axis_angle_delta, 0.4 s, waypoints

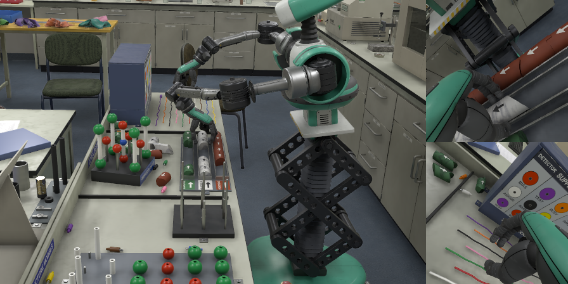R 504 -300 953, 0 0 -100, 100 -2 0, 28, tips 15 25 124, 24 68 126, 6 69 125, -9 41 66, -21 39 59. L 430 0 830, -3 1 -100, 100 0 -3, 38, tips 15 -19 124, 24 -73 126, 7 -72 126, -10 -43 56, -22 -42 51. Base. Camera 492 1932 1562, -5 -93 -36, -100 4 3

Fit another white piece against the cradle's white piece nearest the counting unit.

right position: -0.1 1.2 -0.2; gripper: 4.0; thumb: 0.0 -0.8 0.0; index: 0.0 0.8 0.0; middle: 0.0 0.8 0.0; ring: 0.0 0.0 0.0; little: 0.1 0.0 -0.1
left position: 0.0 -0.1 0.7; gripper: 4.3; thumb: 0.0 0.0 0.0; index: 0.0 -0.2 0.0; middle: 0.0 -0.5 0.0; ring: 0.0 0.0 0.0; little: 0.0 0.0 0.1
base: 0.0 0.0 0.0
